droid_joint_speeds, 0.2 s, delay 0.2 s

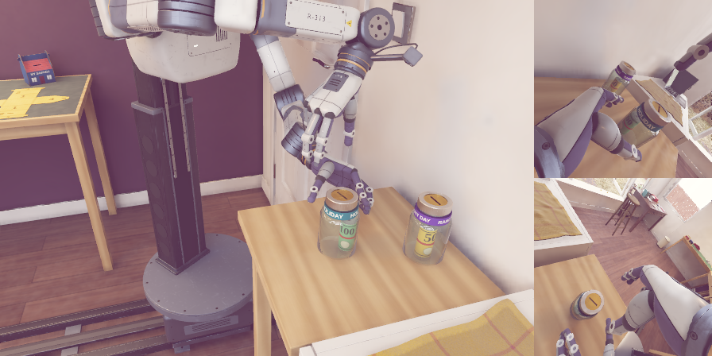R joints 100 15 -107 72 85 -111 148, 606 -158 226, 1 0 -100, -10 -99 0, 90, tips 15 -6 124, 24 99 126, 6 99 125, -10 40 66, -22 39 60. L joints 24 8 -53 88 -32 -37 136, 606 -104 82, 48 -82 -32, -86 -50 0, 96, tips 15 12 123, 21 -101 126, 4 -106 125, -12 -107 121, -28 -104 102. Torso joints 720. Camera 941 -765 557, -54 67 -50, 78 63 0

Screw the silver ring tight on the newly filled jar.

[0.01, 0.00, 0.01, 0.02, 0.00, -0.01, 0.02, 0.06, 0.000, 0.000, 0.000, 0.000, 0.000, 0.000, 0.000, 0.000, 0.000, 0.000, 0.000, 0.000, 0.000, 0.000, 0.000, -0.13, -0.01, 0.04, 0.14, -0.14, -0.17, 0.01, 0.00, 0.000, 0.000, 0.000, 0.000, 0.000, 0.000, 0.000, 0.000, 0.000, 0.000, 0.000, 0.000, 0.000, 0.000, 0.000, 0.000]
